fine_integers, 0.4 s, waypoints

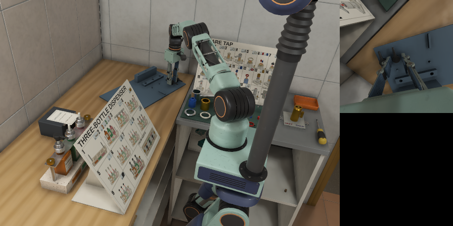R 414 -561 889, 0 0 -100, 37 93 0, 33. Base. Camera -11 902 1722, 23 -79 -57, -95 -32 7
41364,-56107,88890,5867,30843,51,3334,0,0,0

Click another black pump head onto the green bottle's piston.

41377,-56070,88819,5861,30837,41,1737,0,0,2
